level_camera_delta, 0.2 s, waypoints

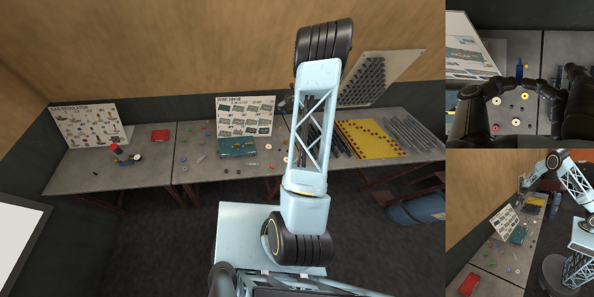R 437 710 811, -2 96 29, 100 1 5, 6, tips 0 -17 158, 30 96 176, 0 13 160, -30 102 173. Base. Camera 1771, 0 83 56, 100 0 0

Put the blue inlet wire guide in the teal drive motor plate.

R470504447498523499494t500507496i500499500m500489494r500496502
